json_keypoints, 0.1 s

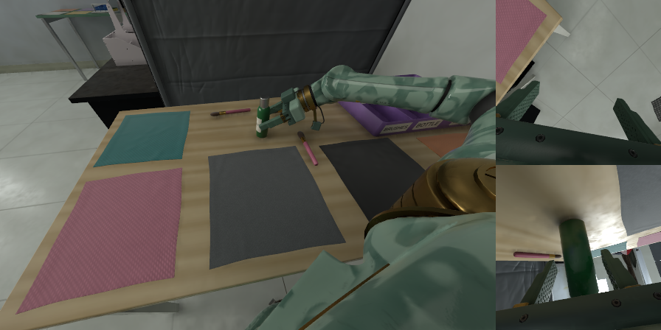R 551 -391 64, 63 53 -57, -64 77 0, 66. L 591 355 212, 0 0 -100, 0 100 0, 110. Base. Head -40 49. Camera 233 -50 371, 50 -43 -75, -65 -76 0
{"right": {"points": [475.6, -454.2, 131.6, 578.6, -423.3, 63.4, 523.6, -357.7, 63.7]}, "left": {"points": [590.7, 355.4, 331.7, 590.5, 420.4, 211.7, 590.5, 290.4, 211.7]}, "base": [0.0, 0.0, 0.000], "head": [-0.701, 0.851]}

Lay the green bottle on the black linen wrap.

{"right": {"points": [475.6, -454.3, 131.8, 566.1, -408.3, 63.9, 536.7, -373.4, 63.7]}, "left": {"points": [590.6, 355.6, 331.6, 590.5, 420.6, 211.6, 590.5, 290.6, 211.6]}, "base": [0.0, -0.1, 0.000]}
